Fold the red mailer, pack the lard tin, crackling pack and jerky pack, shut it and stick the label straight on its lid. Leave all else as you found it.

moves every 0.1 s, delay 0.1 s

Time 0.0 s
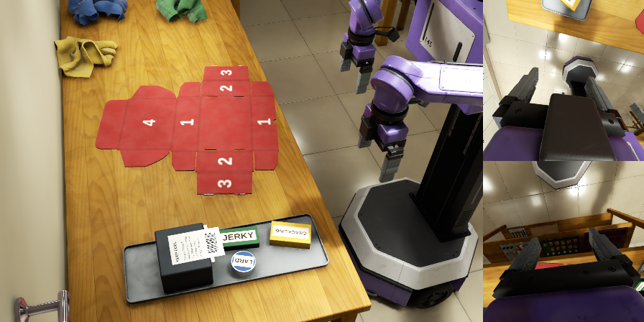C547 R577726539500600500527500404094e591626608 L571704440500600500472500596094e654647428

hold
B505500499
B517500497
B532500494
B545500491
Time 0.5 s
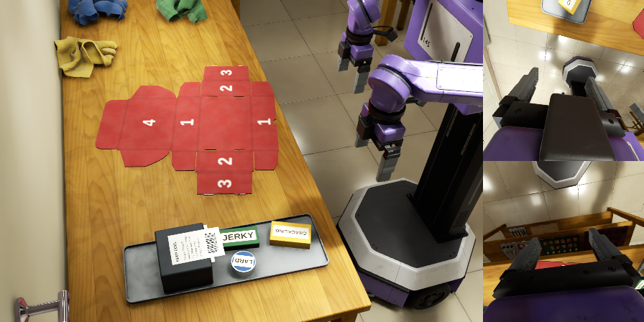C547 R574726538499600500527500404094e589626608 L568703440499600500473500596094e651647428

B554499489
B556499488
B552499490
B543500493
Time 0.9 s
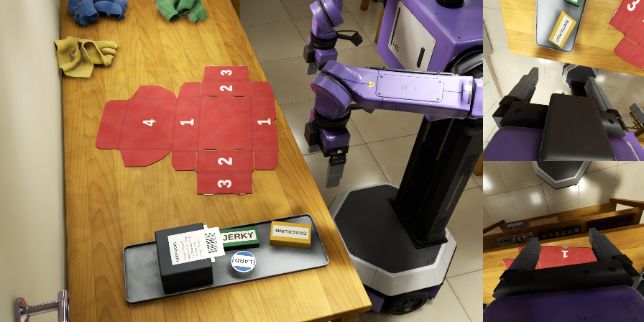C547 R550727535500600500524500403094e570626604 L540705437500600500476500597094e626647423

B529500496
B513500498
hold
hold
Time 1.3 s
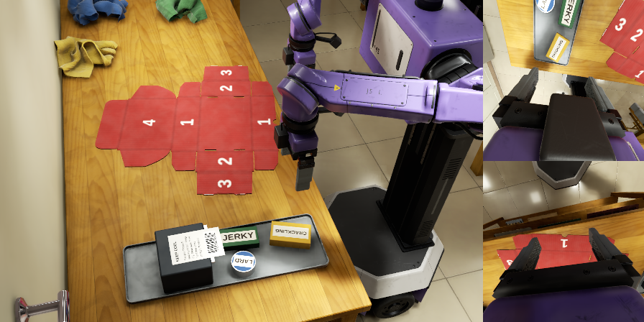C547 R540726533500600500523500403094e557627602 L528705435500600500477500597094e611647420

hold
hold
hold
R462505504500484500460 L502511519498512504476
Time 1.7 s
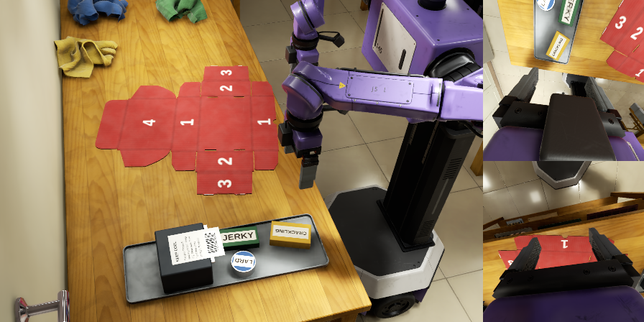C547 R540726534500600500523500403094e558626602 L529704436500600500477500597094e612647420

R427509509500469500460e458535514 L506520540495525508500
R400516514500457500460e446551516 L507528557493535512500
R393523517500452500460e446558513 L506532564492539513500
R399528517500449500460e453560508 L506534566492541513500
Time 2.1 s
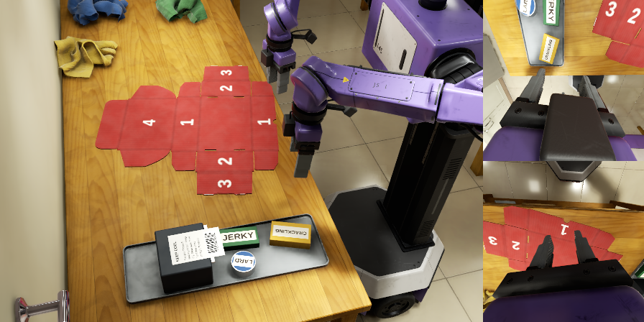C547 R516730535501600500557499418015e544639606 L531712450489599495507506600070e613650418

R412530515500448501485e461558503 L508534566492541514500
R428531512500448501500e468555499 L510533566492542514500
R442533511500449502500e474550497 L510533566492542514500
R457534508500451501500e480544497 L509533567492542514500
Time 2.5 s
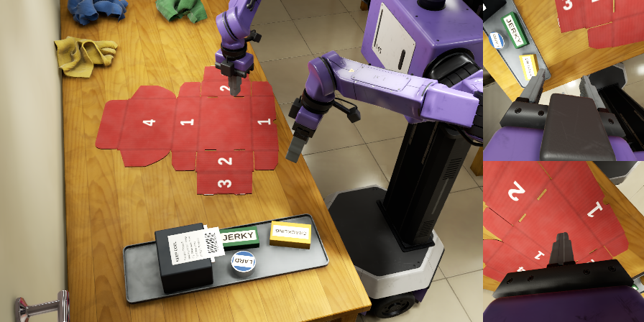C547 R493737538501600500589499454000e535652606 L532721467475596493543517589070e610651418

R471536506500455501500e485539498 L508534567493542514500
R484540503500467501500 L509534567493542513500
R493541501 L509534567493542513500e456505520
R498534500 L509534567493541514500e452507524
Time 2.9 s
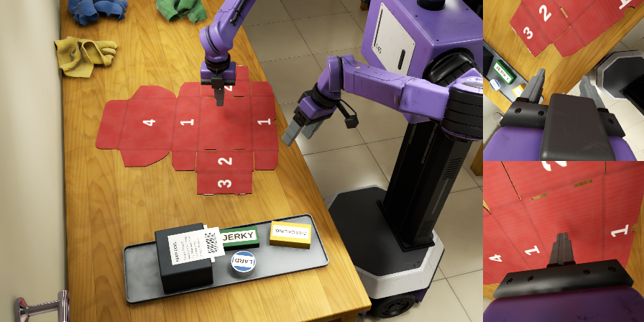C547 R484749540501600500600499497000e529665605 L534732488459591500573533560070e601651421

R499525500 L509535567493542514500e449511528
R500517500 L509534567493542514500e448516532
R500512500 L509533564493540513500e450519534
R500508500 L507524548495529510500e463516526
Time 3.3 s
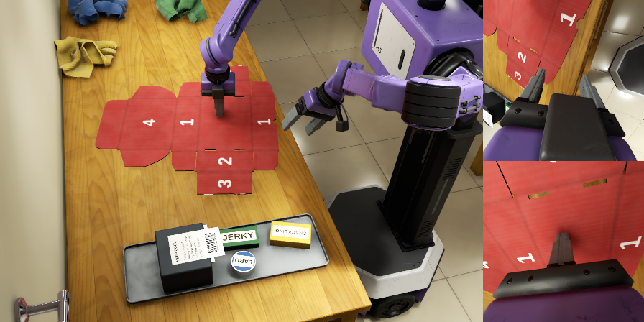C547 R484757540500600500600500501000e528670604 L537742508449585512585548520070e585653429

hold
L501506512
L500502504500503501500
L499501501
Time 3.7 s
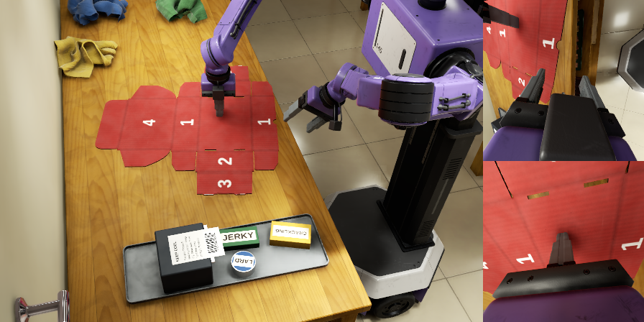C547 R484758540500600500600500502000e527671604 L538747518446582520584554502070e576657436

hold
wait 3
L498501499
L497501499
hold
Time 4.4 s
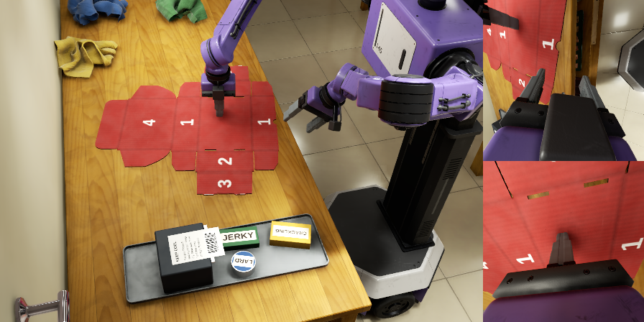C547 R484758540500600500600500502000e527671604 L538747518446582520584554501070e576658436

hold
hold
hold
R513507503
R525509506
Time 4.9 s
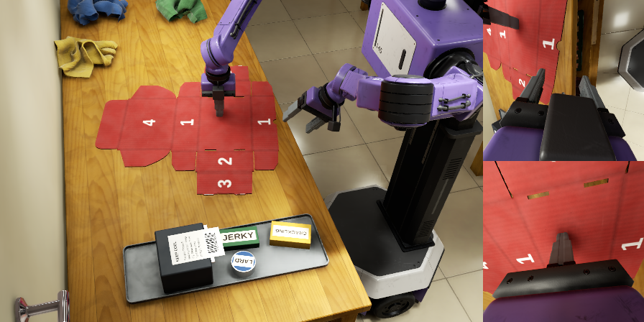C547 R484758540500600500600500502000e528671604 L538747518446582520584554501070e576658436

R538509509
R546509511e506490521
R551509512e506492522
R550509513
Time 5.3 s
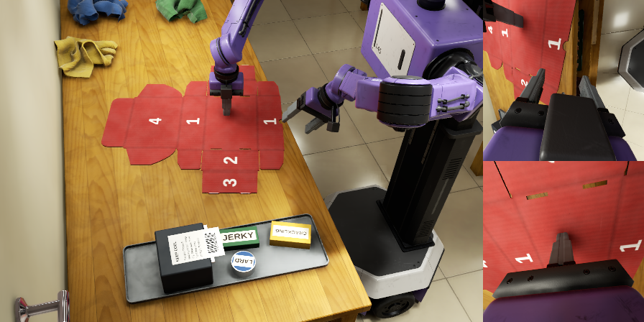C547 R492758542498600500600502501000e529666610 L537747517447582520584554501070e576658436

R539509510
hold
hold
hold
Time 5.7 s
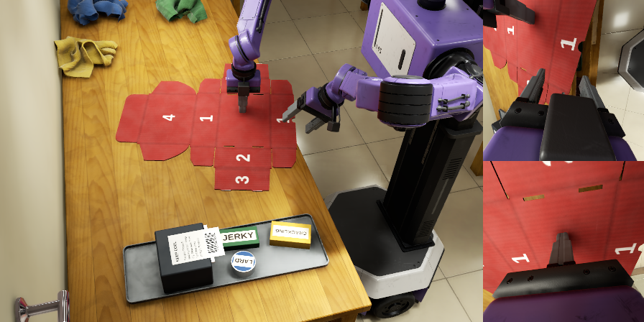C547 R501758544498600500600502501000e531664614 L538747517447582520584554501070e576658436

R508509503
hold
hold
hold
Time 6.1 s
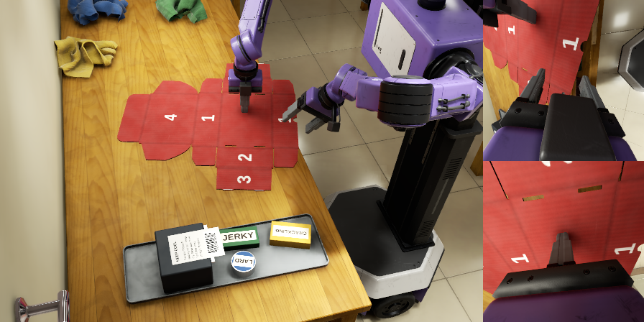C547 R502758545498600500600502502000e531664614 L538747517447582520584554501070e576658436

R516509505
R524509507
R525509507
hold
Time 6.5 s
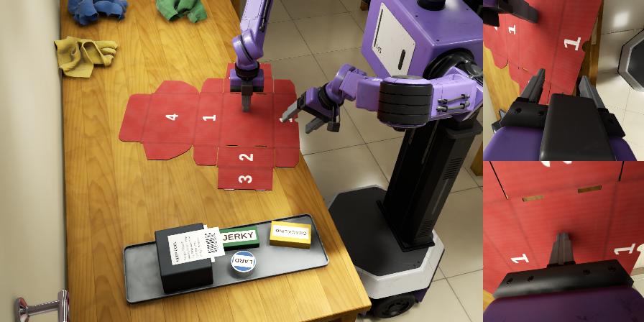C547 R504758545498600500600502501000e531663615 L537747517447582520584554501070e576658436

hold
hold
hold
hold
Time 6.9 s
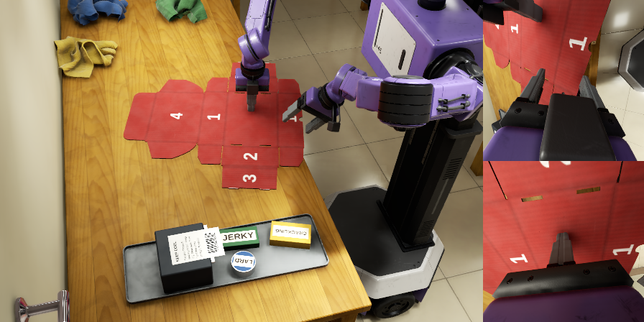C547 R507758546498600500600502501000e532662616 L538747517447582520584554501070e576658436

R507510503 L499511502500502500500
R507511503 L497523503500504500500
L495532503500504499500
L492534503500504500500
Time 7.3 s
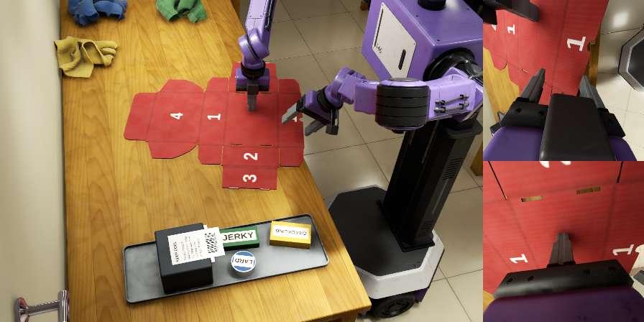C547 R507758546498600500600502501000e532662616 L537752518447582522584554499070e573661436

L489526502
L484524502
L482519502
L482515501
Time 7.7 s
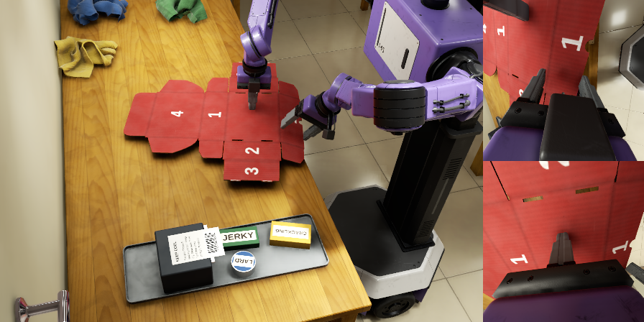C547 R508756546496600498600504501000e532662617 L537755518449583522585553496069e572662438

L483509501
L484503501502499502497
L484498501
L483493501501500502488e502501498
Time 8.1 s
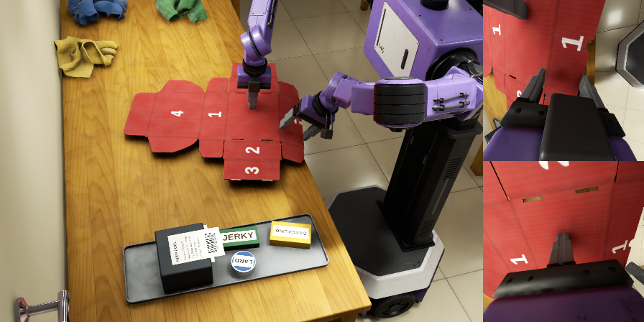C547 R508756546497600498600503501000e532662617 L537755518452585522586550496068e572661438

L481490501501500501500
L478486502501500500483
R505511501 L483486502501500497500
L494486502500500494485
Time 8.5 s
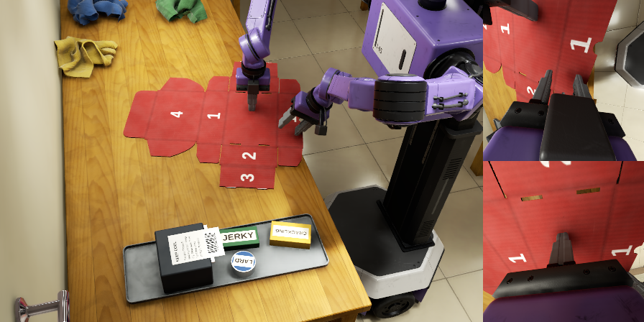C547 R508758546499600500600501501000e532662616 L532751518454586522588547497044e573658438

L496486500500500492500
L494487501500500491481
L493490501500500490500
L494493501500500491500
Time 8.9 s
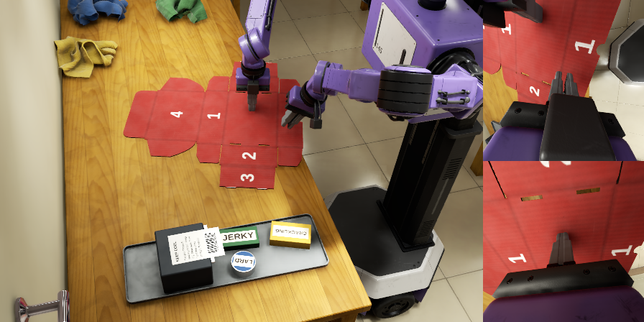C547 R508758546499600500600501501000e532662616 L531747518461590522591540497009e575654439

L496496500
hold
hold
L499500500500500499491
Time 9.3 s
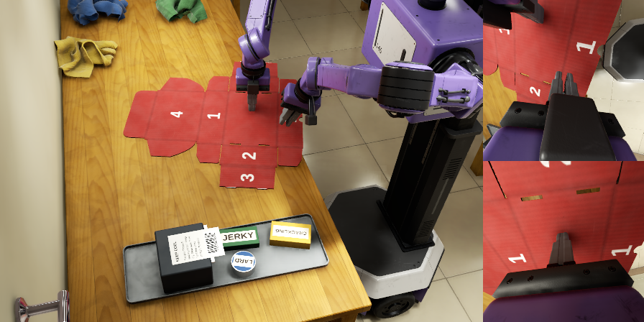C547 R508758546499600500600501501000e532662616 L530746518467592522594534497009e575653440

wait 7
L500501500
hold
hold
hold
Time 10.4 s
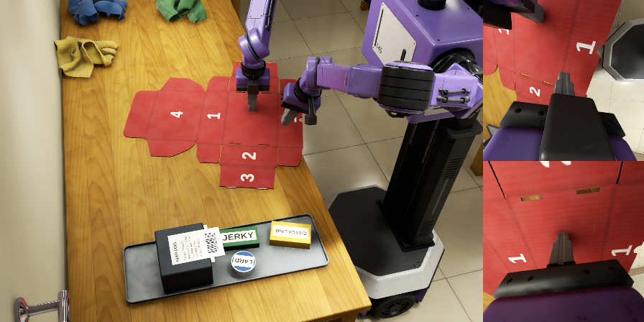C547 R508758546499600500600501501000e532662616 L530746519468592522594534497000e575653440

L506499500494497511540
L513498499488493521540e496473536
L518498499483490531540e490469557
L518499500483490533539e485475571
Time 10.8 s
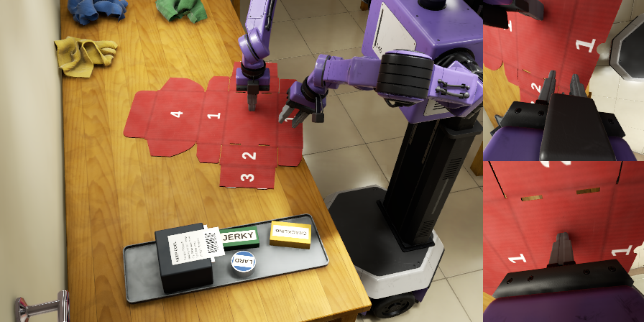C547 R508758546498600500600502501000e532662616 L533746518452587510588548497040e574647448

L517507501488493526500e483489564
L515516501494496516500e482503548
L510526500
L504531499
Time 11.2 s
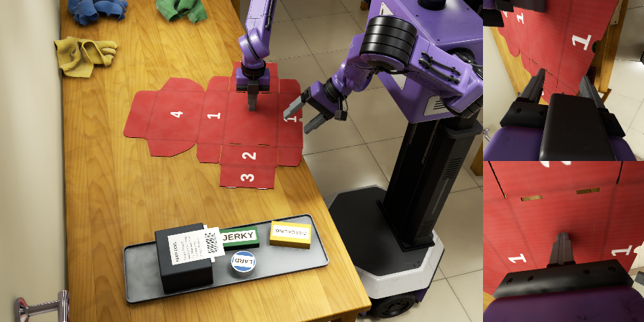C547 R508758546498600500600502501000e532662616 L538748518434575497575566496070e570644462

L496528500
L489522501
L484514501
L483508501
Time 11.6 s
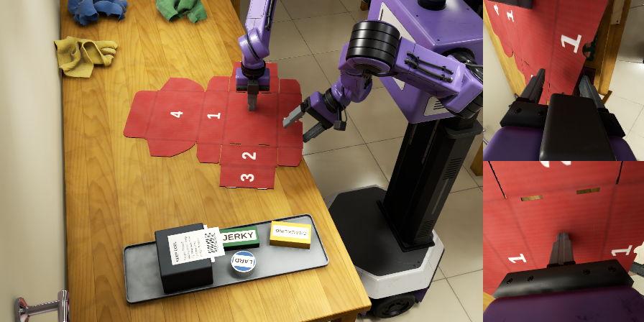C547 R508758546499600500600501501000e532662616 L536757518433574497574567496070e564651468

L487503500
L492501500
hold
hold
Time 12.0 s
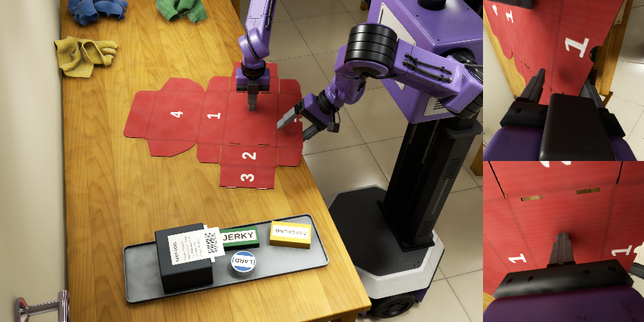C547 R508758546498600500600502501000e532662616 L533758518433575497575566496070e564651468

hold
L498497500
L498493501500500500497
L497486501501502498500
L496481501503503496492
L495481501505504492500
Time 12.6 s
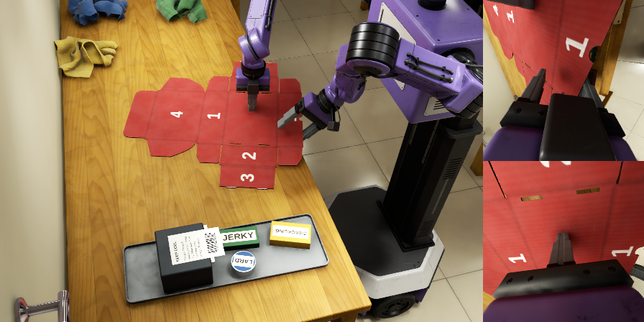C547 R508758546498600500600502501000e532662616 L534755518435576498576565495063e566649465

L493483501506505490489
L494486500507505488500e517493466
L493488500507505488489e516496468
L494490499507505487500e515497471
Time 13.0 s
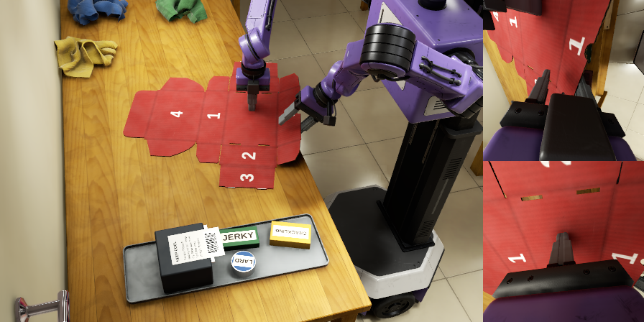C547 R508758546498600500600502501000e532662616 L533751519442581505581558495052e570646458

L494491499507505487487e513498475
L494491500507504487500e512499479
L493492500507504487480
L493492500507504487500
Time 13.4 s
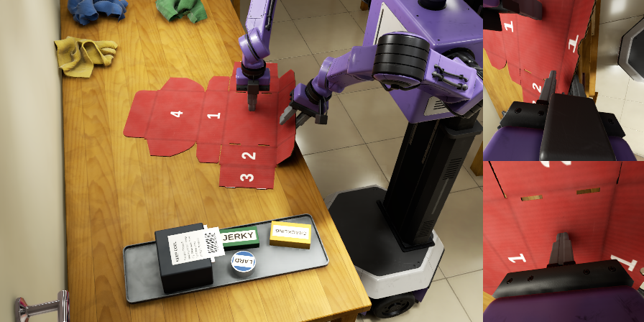C547 R508758546498600500600502501000e532662616 L532748519456589514589545495015e575645449

L492493500507503488491
L494495500506502491500
hold
hold
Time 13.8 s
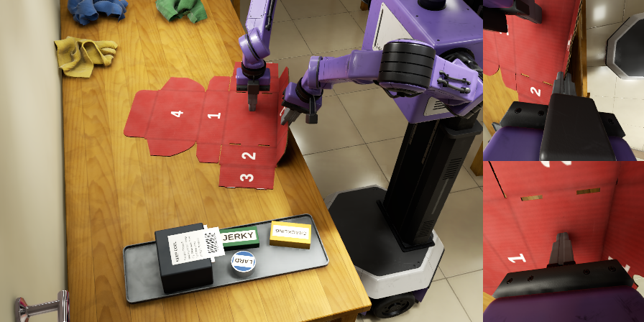C547 R508758546499600500600501501000e532662616 L530747519466592519593535494003e576646446

hold
hold
hold
R503494501
R502477506500496499500 L499498501
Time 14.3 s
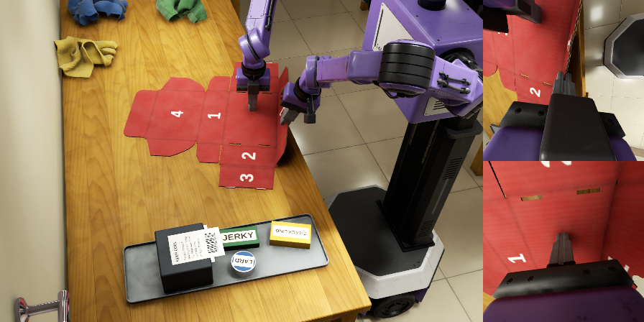C547 R508758546499600500600501501000e532662616 L530746519468593519594534493003e576647446

R497459528496479502500e520493546 L500498510504494500500
R492447552492460506500e536504581 L503501520501489500500
R491448571489445508500e550521600 L505502530499485499500
R493455579487437510500 L505502536498483499500
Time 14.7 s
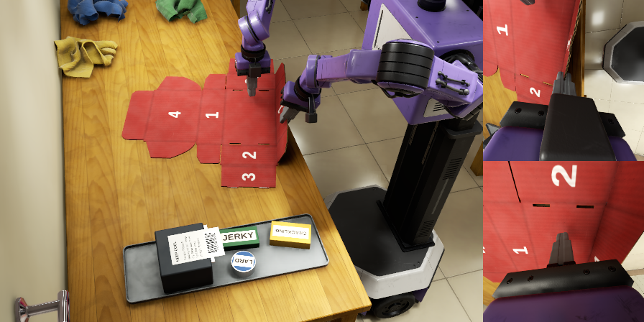C547 R507746555497600495597504525000e537660627 L530746521466592520594535501003e575646448

R497466576487434511500 L505502536499483499500
R503475570487433511500 L505502532499484499500
R518486566485434512500 L504502523500488499500
R533495564482435512500
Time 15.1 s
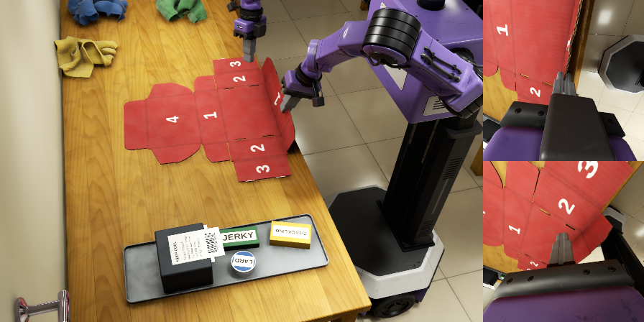C547 R506735578496597477557521579000e555672655 L531746532463592511592535517003e572641464

R545504558480436512500
R549513546480441511500
R541535522485457508500
R525552498493475505500
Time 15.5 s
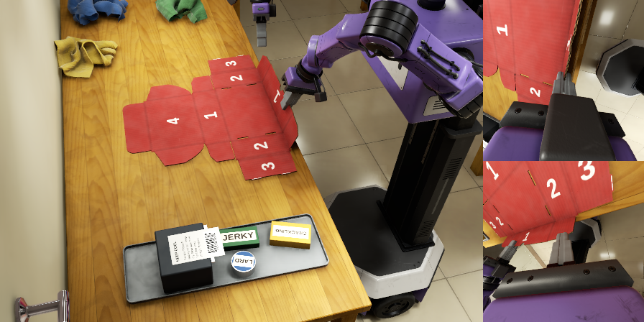C547 R519738596508590456490544589000e583693670 L531746535463592509591535521003e571641469

R499542483506489505500
R475518477516497508500
R461503469521501512500
R457498458521503515500
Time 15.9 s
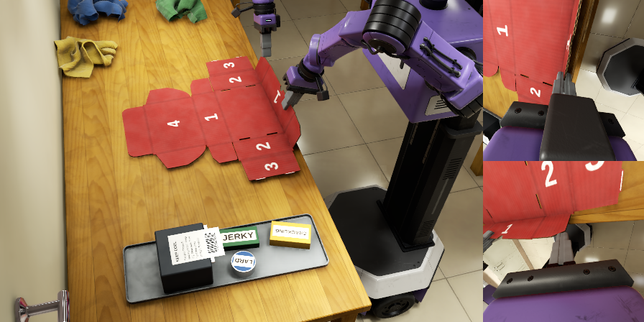C547 R519744594505593464479536591000e580691669 L532746534462592506590536523003e571640470

R467501443519503518500 L496503502
R485506435517503520500e440458461
R505509438514503522500e447466458
R521503448510502523500
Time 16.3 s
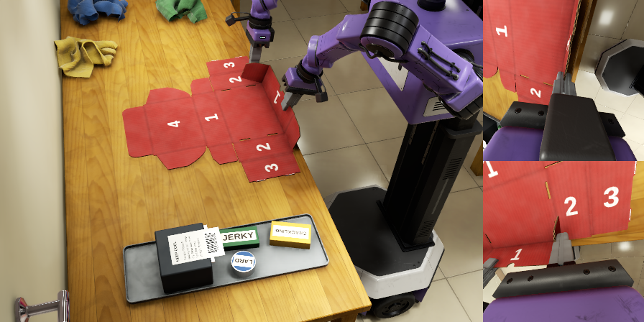C547 R509744577485598485477511597000e560676660 L531746534464593509591534523003e571641469

R522502464505501518500
R512499481501501510500 L500501502
R488486501493501503500 L500501502
R465472515484501498500
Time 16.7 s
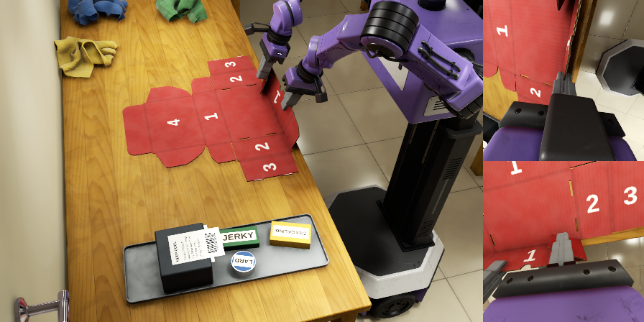C547 R514744567468594491477502597000e550669651 L531747534463592509591534522003e571640469

R446463522477501497500
R434462522472501497500 L499500501501501498500
R426466519471501499500 L496500499502500490500e491516480
R421472517470501499500 L491500497504500480500
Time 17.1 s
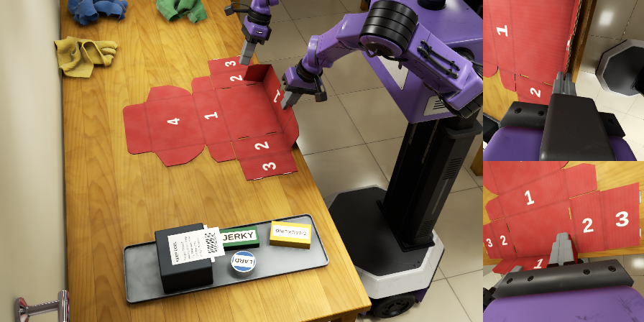C547 R499734572471591470479524595000e558674658 L531746535464593509592534522003e571641470

R417482519468502499500 L488500496506500473500
R415493524466503498500 L488499495507500471500
R414506529464503497500 L492494494511500479500
R418517532463503496500e465529476 L496489493514500489500
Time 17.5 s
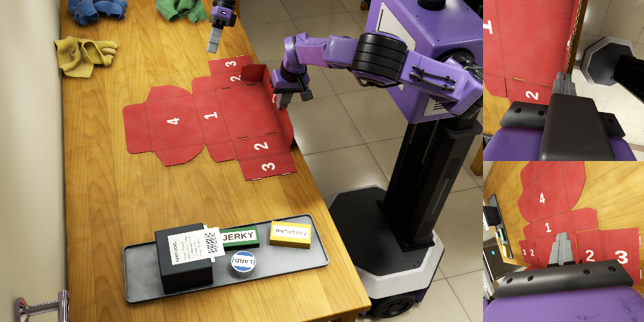C547 R470729579475574438483559579000e555678657 L528745534491598517597505522003e566653458

R436526523467503497500e466537476 L499486492515500497500
R457532512473503498500e475550479 L501486492514500501500e509508474
R474536503478502499500e485560481 L502488492513500502500e512510467
R484538498481501497500e489564479 L502490494511500502500e510510473
